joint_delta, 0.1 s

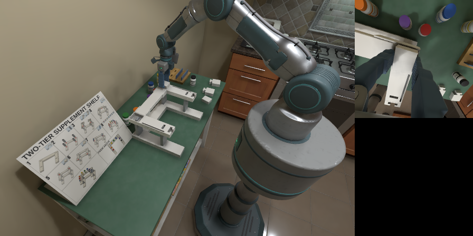R joints 18 61 74 1 45 159, 669 -204 176, 0 1 -100, 4 -100 -1, 44. Torso joints 434. Base. Camera 205 615 844, 29 -63 -72, -89 -45 4

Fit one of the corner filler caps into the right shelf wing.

R497488511487498513490 B500500500
